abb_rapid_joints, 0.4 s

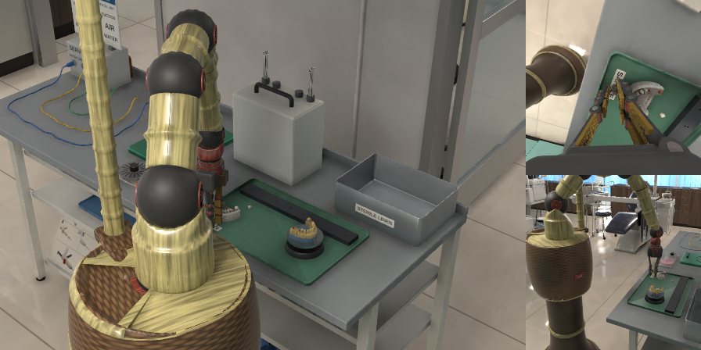R joints -58 40 39 77 0 24 103, 339 488 29, -1 -1 -100, 71 70 -1, 16. Torso joints 418. Base. Camera -417 -1181 1355, 41 74 -54, 88 -48 0
MoveAbsJ [-57.6,40.0,39.0,77.4,-0.1,24.1,103.2], vmax, fine, tool0;
g_MoveTo 16.0;
Set_torso [418.2];
Set_base [0.0,0.0,0.0];

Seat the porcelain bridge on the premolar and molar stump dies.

MoveAbsJ [-57.6,40.8,39.2,77.0,-0.1,23.5,103.2], vmax, fine, tool0;
Set_base [0.1,-0.2,0.0];
